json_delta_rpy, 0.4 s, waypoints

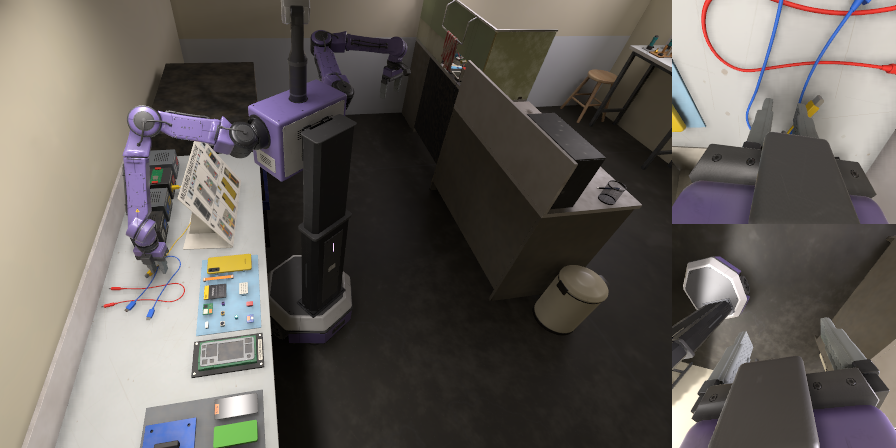R 78 -613 326, 0 0 -100, 0 -100 0, 94. L 102 637 39, -1 0 -100, 74 67 -1, 30. Base. Camera -898 846 1154, 46 -54 -71, -72 -69 6

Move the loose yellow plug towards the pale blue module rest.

{"right": {"position": {"x": 0.1, "y": 0.0, "z": 0.0}}, "left": {"position": {"x": 37.2, "y": 19.9, "z": -0.3}, "rotation": {"roll": -7.0, "pitch": 8.1, "yaw": -22.7}}}
